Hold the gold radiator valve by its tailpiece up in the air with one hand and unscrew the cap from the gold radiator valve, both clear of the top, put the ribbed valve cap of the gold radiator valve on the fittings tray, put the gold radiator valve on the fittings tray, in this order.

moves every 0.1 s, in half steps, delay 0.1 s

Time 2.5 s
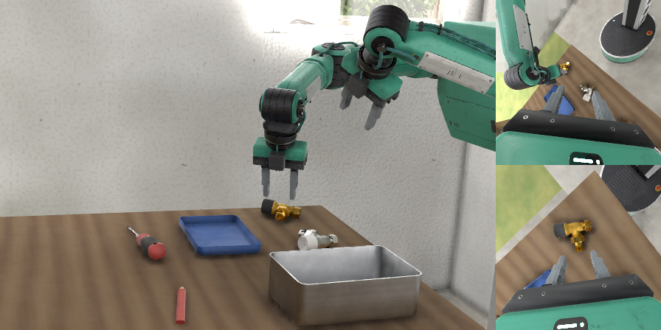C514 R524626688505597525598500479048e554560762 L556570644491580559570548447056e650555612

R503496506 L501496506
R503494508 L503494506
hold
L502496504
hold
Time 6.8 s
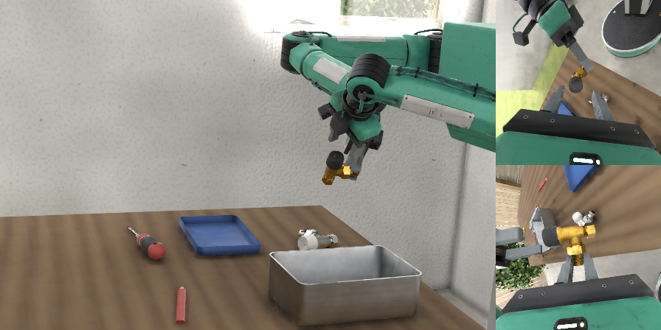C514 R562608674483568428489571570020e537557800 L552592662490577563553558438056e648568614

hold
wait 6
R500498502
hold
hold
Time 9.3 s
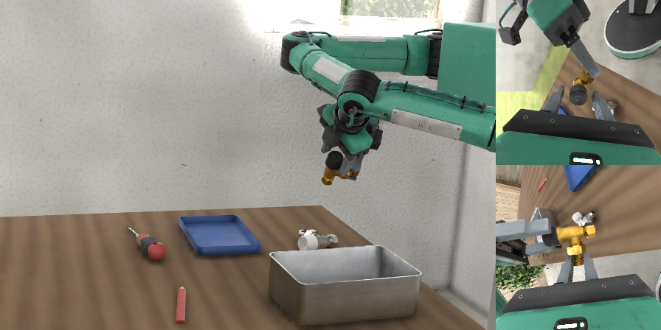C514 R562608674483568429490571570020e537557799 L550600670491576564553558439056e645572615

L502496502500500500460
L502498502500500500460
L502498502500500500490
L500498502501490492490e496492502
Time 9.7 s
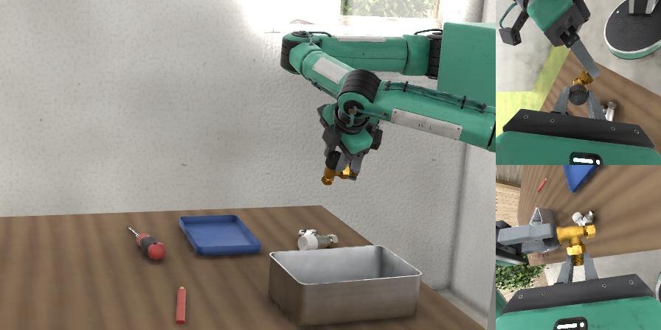C514 R562608674483568429490571570020e537557799 L550599670491576564554558439034e645572615

L500498502502472478490
L500498502505448458500
L500498504509426439500
L500496502512412429500e498480498
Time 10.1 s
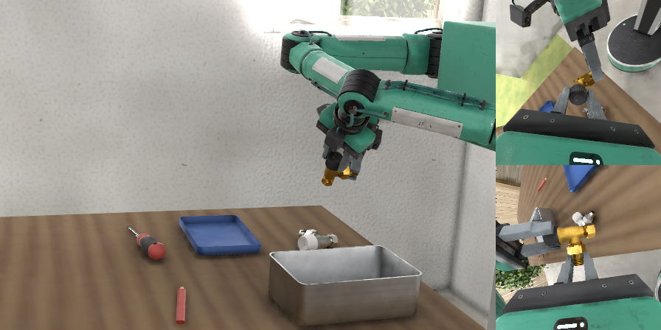C514 R562608674483568429490571570020e537557800 L550600670491577564585540465034e645569615

L500496502512408425500
L502496502512408425500e498474498
L502496502512408425500
L502496502513408423500
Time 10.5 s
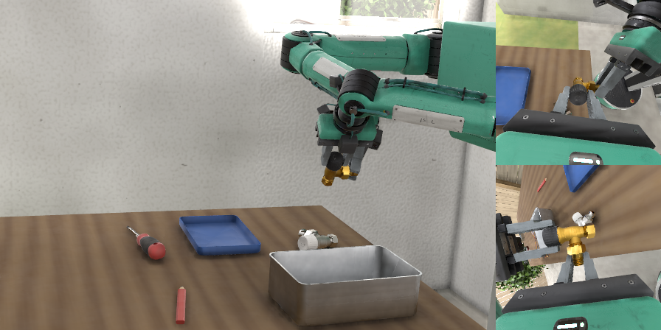C514 R562608674483568429489571570020e538557799 L549600669490577564597494523034e646565614

L502498504515408423500e492474501
L502498502514410425500
R500496502498500502500 L502496502513410423500
L504496502513410423500
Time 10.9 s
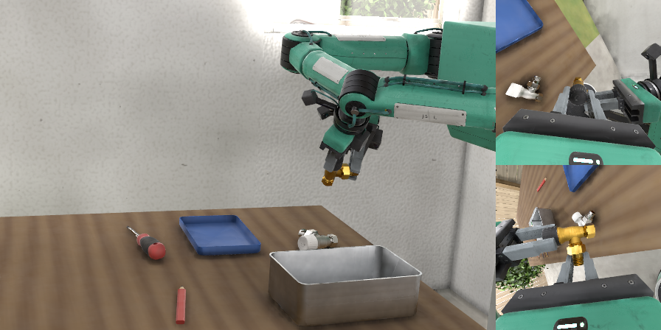C514 R562608674483568429490571570020e538557799 L549600669490577563535443574034e646558614

L502496502515410423500e492474501
L504494502514410425500
L504494502515410423500
R502500504 L504494502515408423500e496472504
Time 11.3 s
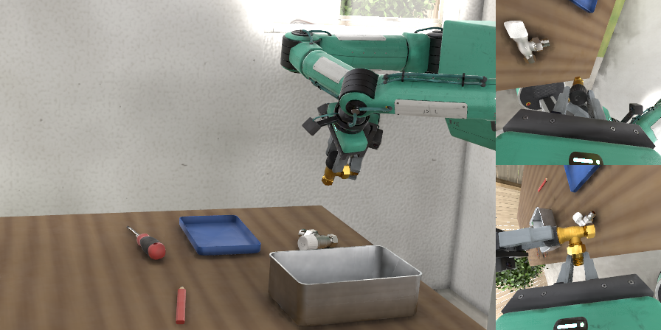C514 R562608674483568428489571570020e538556799 L549599669490577563461439569034e646554614

L502494502515408423500
L502492502514408425500e493468505
L502492502514408425500e495466506
L502492500512410425500e493466507
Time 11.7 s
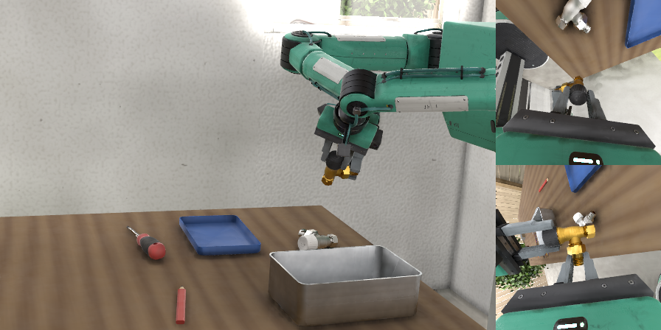C514 R562608674482567428488571569020e537557800 L550599669490576564402482506034e646545615

L502492500512410425500e489468509
L502492500512416431500e495470508
L502492500511428441500e491472509
L502492500507450458500e491484507
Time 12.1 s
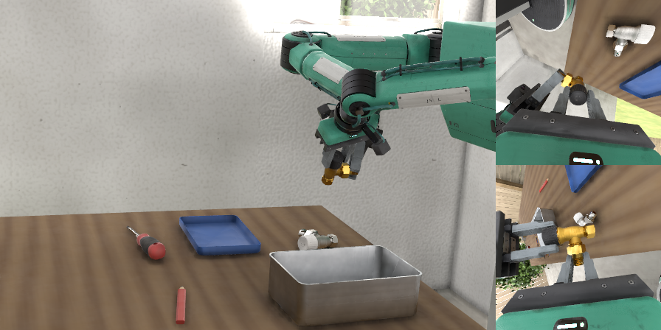C514 R562608674482567428489571569020e537557800 L550599669490576564415527454034e645540616

L500492500502478480500e491494505
hold
hold
L502494500
L502494500502500500515
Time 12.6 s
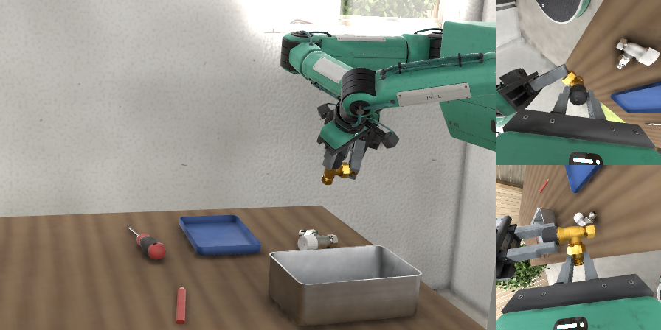C514 R562608674482567428489572569020e537557800 L550599669490577564428539442034e645537616

hold
L502496500500502500500
hold
L502500504497512510500
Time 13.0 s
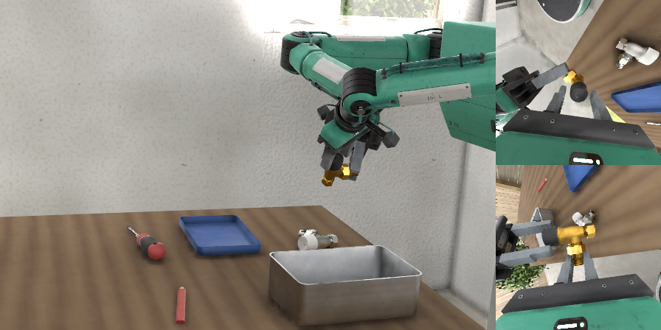C514 R562608674483568428489571570020e537557800 L550598669490576564428539443049e645537616

L502498504495530526500
L502498502493552544500
L502500502492570557500e498532496
L502500504488580567500
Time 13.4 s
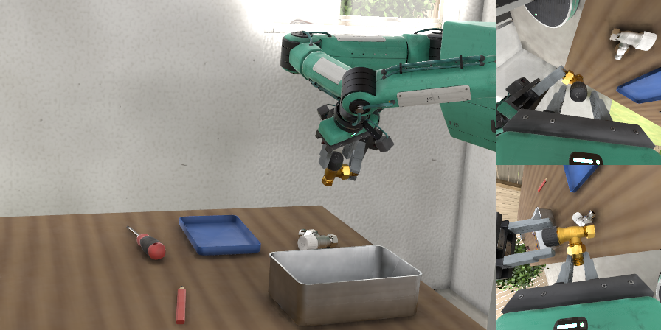C514 R562608674483568428489571570020e537557799 L550598669490576564408518464049e645542615

L502498504488584569500
L504498504488584569500e496534498
L502498504488584571500
L502498504488584571500e496528500
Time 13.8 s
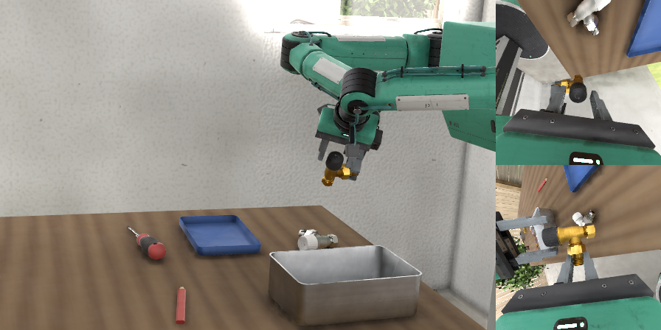C514 R562608674483568428489571570020e537557800 L550599669490576564405474517049e646547614

L502500504488584569500
L500500504488584569500
L502498504488584569500e494528501
L502498504488584569500
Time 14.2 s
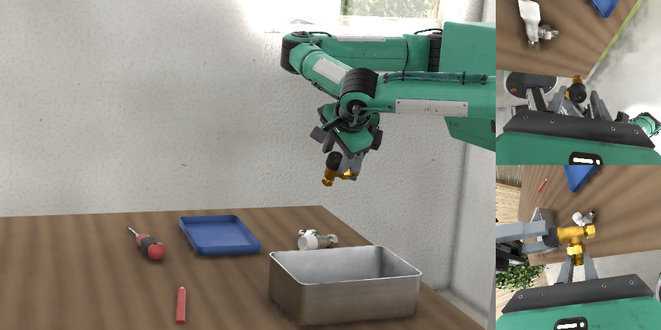C514 R562608674483568428489571570020e537557800 L550599669490576564456439566049e646553614

L502498504488584569500e498522502
L502500504490584569500
L500498504490582571500
L502498504488582571500e494524503
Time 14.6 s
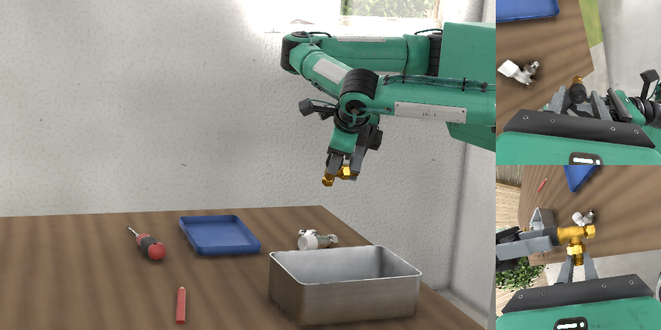C514 R562608674483568428489571570020e537557800 L550599669490576564534442574049e646558614

L502498504488584571500
L502498504488584569500
L502502504488582569500e491522505
L502498504488584571500
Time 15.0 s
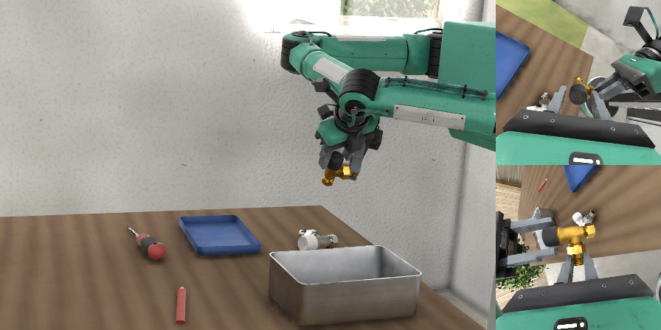C514 R562608674483568428489571570020e537557800 L550599669490576564595487529049e646565614

L502496504488584571500
L502498504488582569500
L500500502488582569500e495520506
L502500502489576563500
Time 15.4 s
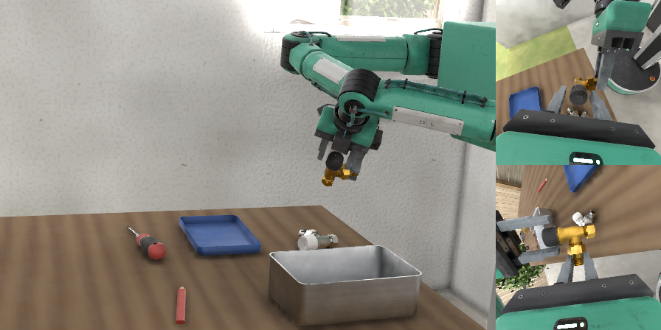C514 R562608674483568428489571570020e537557800 L549599669490576564592532477049e646569615

L502498504492560551500
L502498504494540534500
L502496502496518516500
hold
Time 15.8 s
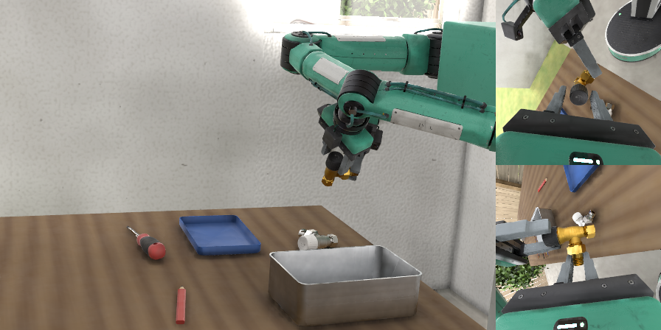C514 R562608674483568428489571570020e537557799 L549599669490576564554558439049e645572616

L502498504
hold
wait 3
L502498502500500500460
L502498502500500500460
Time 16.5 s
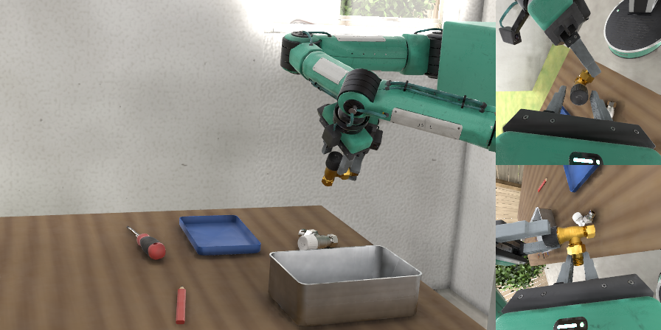C514 R562608674483568428489571570020e537557799 L549599669490576564553558439049e645572616

L502498502500500500460
L502498504500500500490
L502498502501488490490
L502498502503468472490e492488501
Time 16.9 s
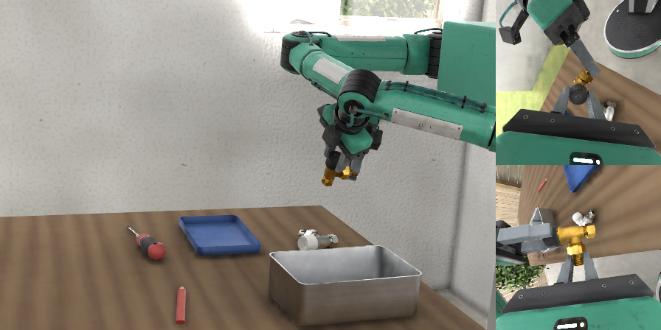C514 R562608674483568428489571570020e537557800 L550599669490576564553558439034e645572616

L502500500505444452500
L502498500507424436500
L502498500510412427500e494478499
L502498502511410423500
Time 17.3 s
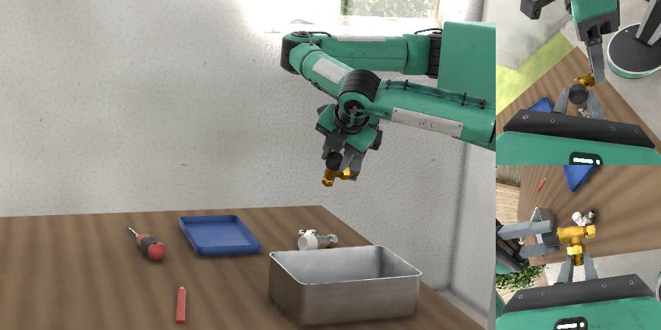C514 R562608674483568429490571570020e537557799 L550600669490577563587538468034e646569615

L502498502513408423500e494474499
L502498502513408423500
L502496502513410423500
L502496502513410423500e494474501
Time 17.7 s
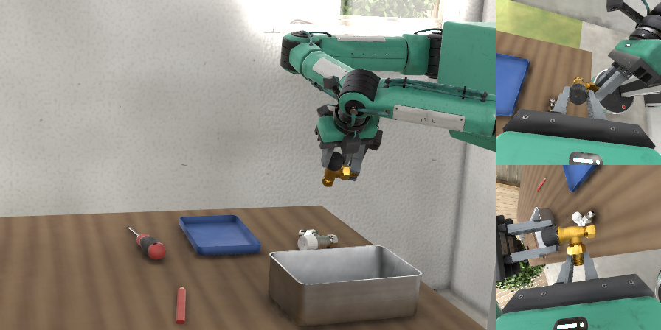C514 R562608674483568429490571570020e538557799 L550600669490577563593484534033e646564614

L502498502511410423500
L502498502511408423500
L502498502512408425500e494476501
L502496502512408425500
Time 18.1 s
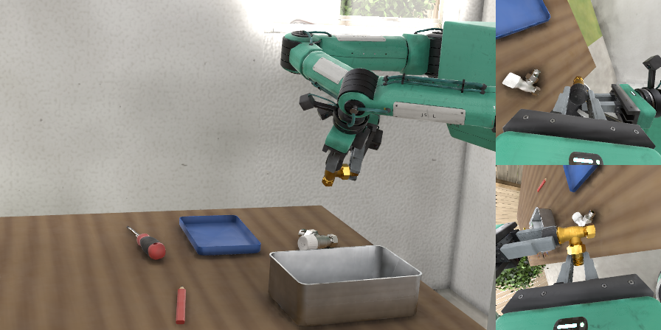C514 R562608674483568429489571570020e538557799 L549600669491577563520439577033e646557614

L502494502512410425500
L502494502512410425500e496472504
L502494500512408425500
L502494500512408425500
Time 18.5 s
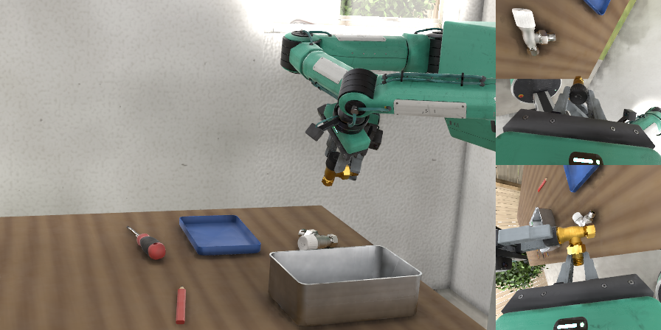C514 R562608674483568429489571570020e538557799 L550600669491577563447443563033e646552614

L502494500512408425500e493470505
L502494500510408425500
L502492500510408427500
L502494500510408425500e495466508
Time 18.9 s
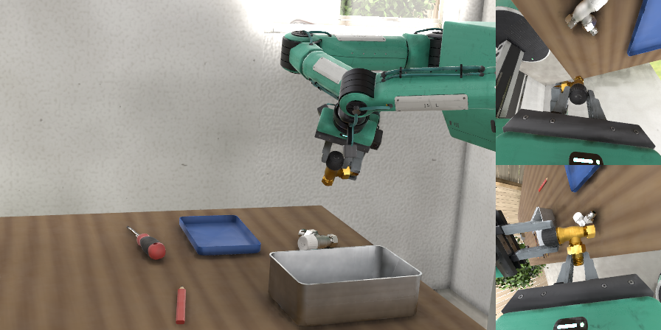C514 R562608674483567428489571569020e537557799 L550599669492577563401485505033e645545615

L502494500510414431500
L500494500509426441500
L500494500506450460500
L500494500502476482500
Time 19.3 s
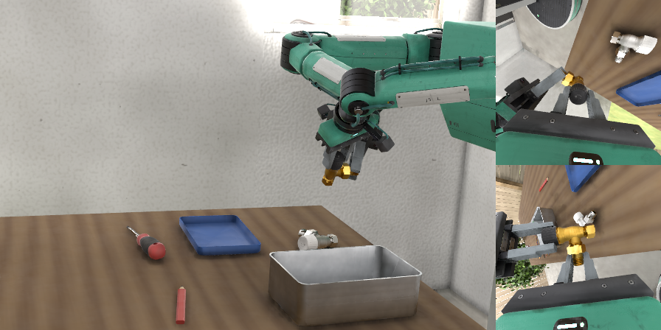C514 R562608674483567428488571569020e537557800 L550599669491577564422534448033e645539616

hold
L502494500
hold
L502494500500502502515
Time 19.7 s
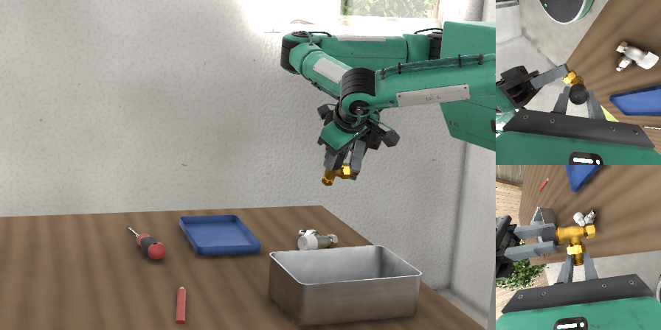C514 R562608674483567428488571569020e537557800 L550599669491577564431541440033e645538616

hold
hold
hold
L502500504497512510500e494500503
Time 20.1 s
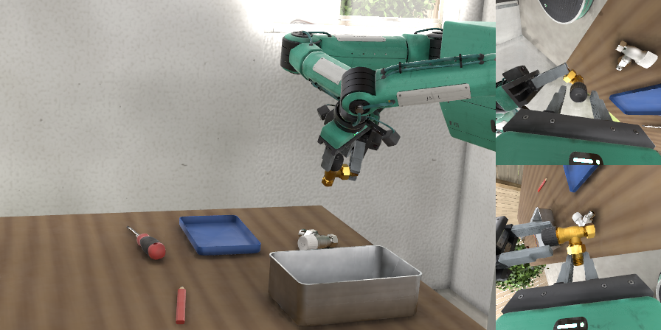C514 R562608674483568428489571570020e537557800 L550598668491577564430541441048e645538616

L502500504495530526500
L502498504493552544500
L502500504492570557500
L500498504491580565500e494534497
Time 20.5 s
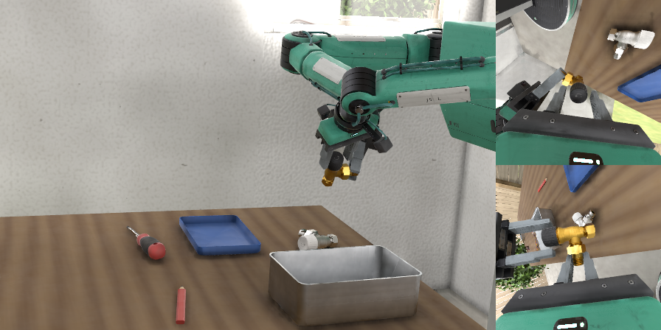C514 R562608674483568428489571570020e537557799 L550599668491577563410520462048e645540615

L502498502488584569500
L502498504488584569500e498530498
L502500504488584569500
L500498504490586569500e492530501
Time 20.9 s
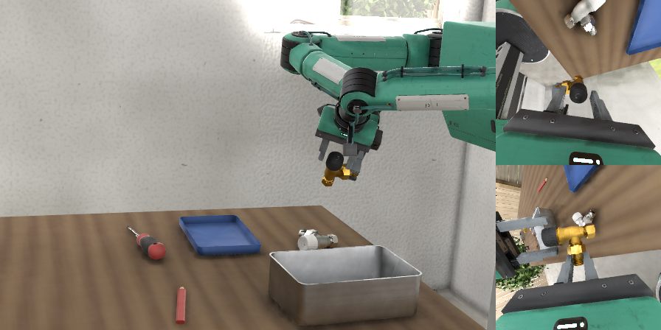C514 R562608674483568428489571570020e537557799 L550599669491577563407471522048e646547614

L502498504490584569500
L502498504488584569500
L502498504488584569500e494528501
L502498504488584569500
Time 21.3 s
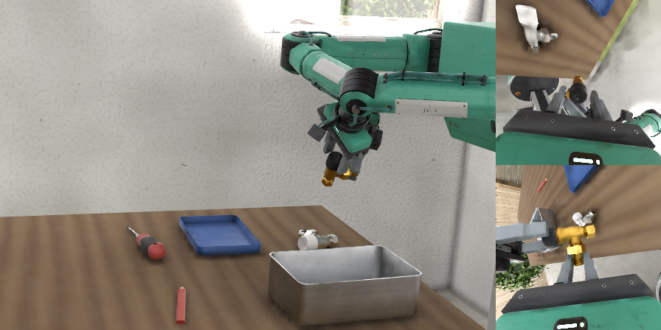C514 R562608674483568428489571570020e537557800 L550599669491577563462439569048e646553614

L502500504490584569500
L502500504490584569500e494528503
L502498504488584567500
L502498504488584569500
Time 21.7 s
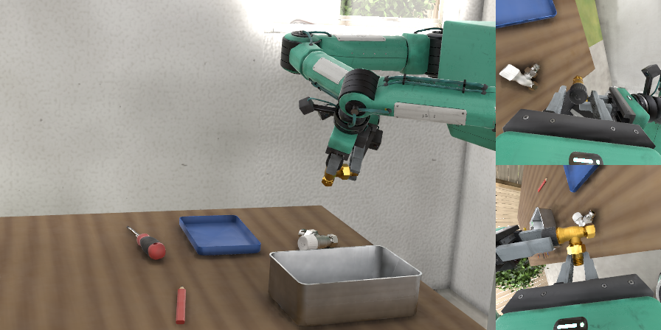C514 R562608674483568428489571570020e537557800 L550599669491577564540444573048e646559614

L502500504488584569500e494520503
L502498504490584569500
L500496504490584569500
L500498504488584569500
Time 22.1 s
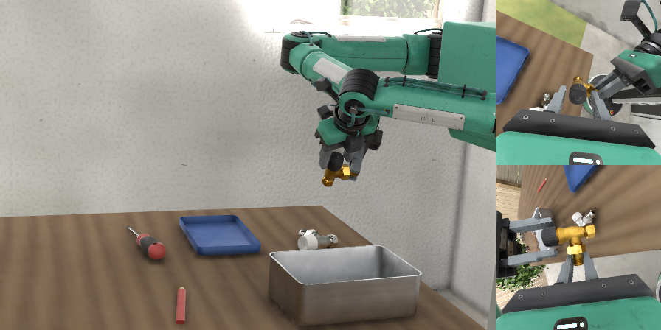C514 R562608674483568428489571570020e537557799 L550599669491577564593484532048e646563614

L502500504488584569500e493520505
L502500504488584569500
L502498502490584569500
L502498502491576563500e493518505
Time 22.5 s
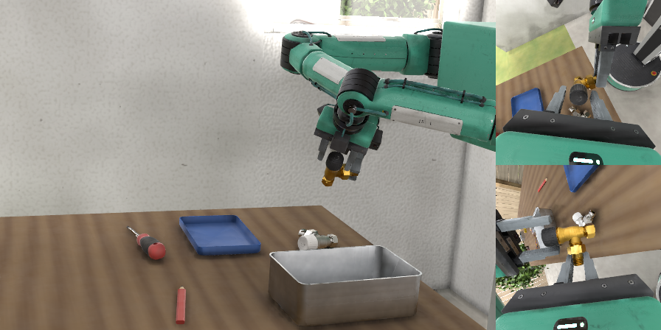C514 R562608674483568428489571570020e537557800 L550600669491577563585539464048e645570615

L502498504492560551500
L502498504494540534500
hold
L500496502500504504500
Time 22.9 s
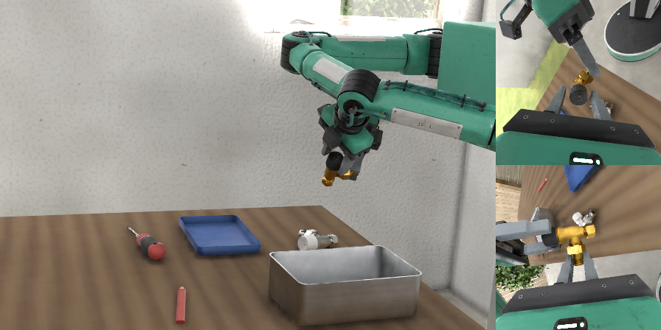C514 R562608674483568428489571570020e537557800 L550600669491577563557556440048e645571615

hold
hold
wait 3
L502498504500500500460
L502498504500500500460
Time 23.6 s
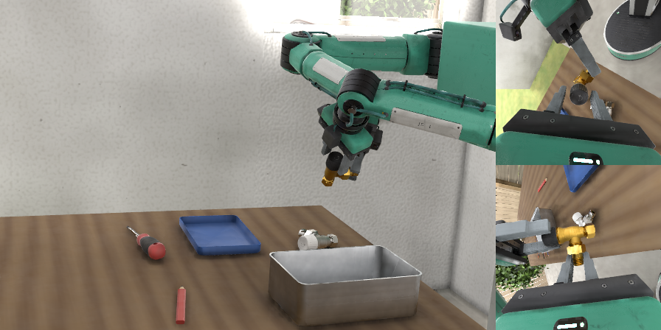C514 R562608674483568428489571570020e537557799 L549600669491577564557557440038e645571616

L502498502500500500462
hold
L502498502501490490500
L504498502503470474500
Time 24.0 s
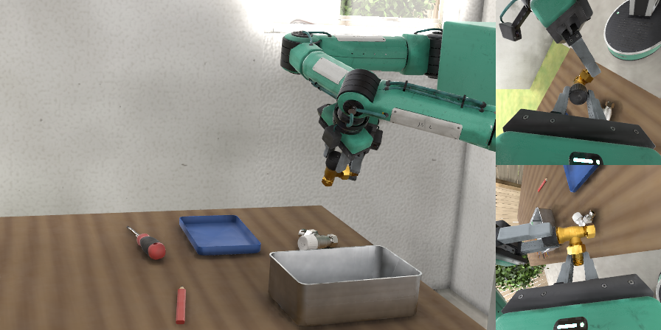C514 R562608674483568428489571570020e537557799 L550600669491577564557556441034e645571615

L504498502507446456500
L504498502509426439500e498480498
L502498502510414427500
L502498502510410425500
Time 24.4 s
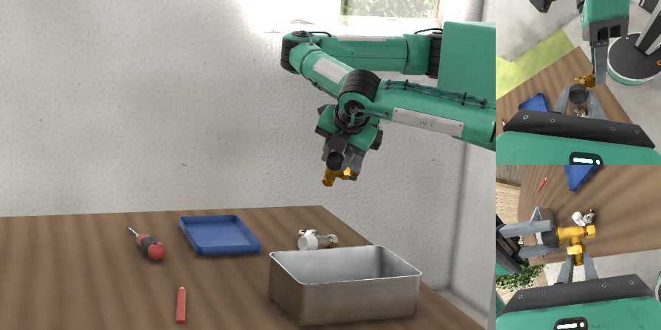C514 R562608674483568428489571570020e537557799 L550600669491577564596524485034e646568615

L502498502510408425500e494476499
R500496502500500502500 L502498502513408423500
L504498502513410423500
L504498502513408423500e492476501
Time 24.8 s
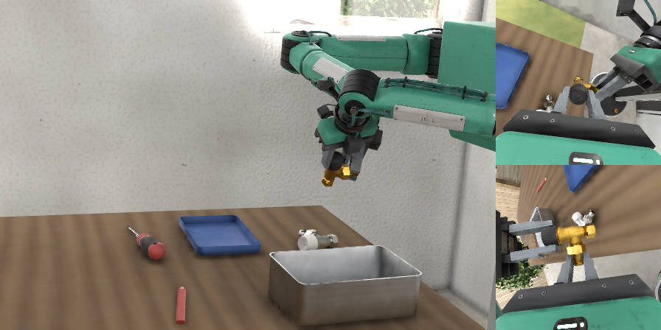C514 R562608674483568429489570570020e538557799 L550600669490577564588476542034e646564614

L502498502513410423500
L502496504513410423500e494470501
L502496502512410425500
L504496502511408423500
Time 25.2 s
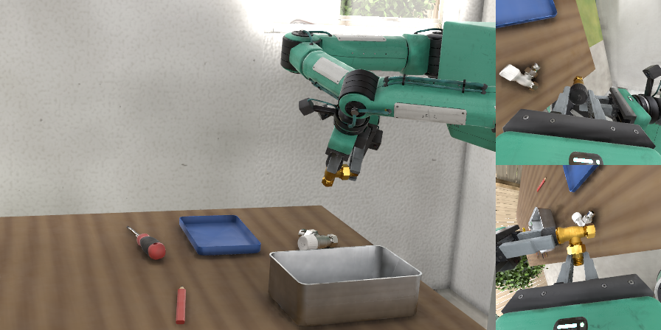C514 R562608674483568429489570570020e538557799 L550600669490577563520439577034e646558614

L504496502513408423500e494474503
L504496502512410425500
L502494500512410425500
L502496500513408423500e493470505
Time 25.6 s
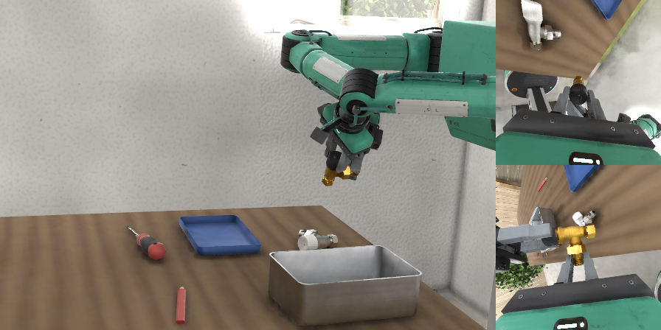C514 R562608674483568429489571570020e538556799 L550599669491577563437446556034e646552614

L502494500512408425500
L502494500512408425500
L502492500510408425500e491468507
L502494500510408425500e491462509
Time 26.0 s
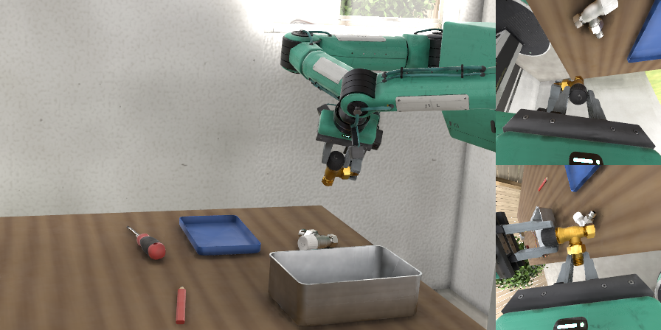C514 R562608674483568428488571570020e538556799 L550599668491577564401500486034e645544615

L502494500510416431500
L502496500509428441500
L502494500507450458500
L502494500502476480500
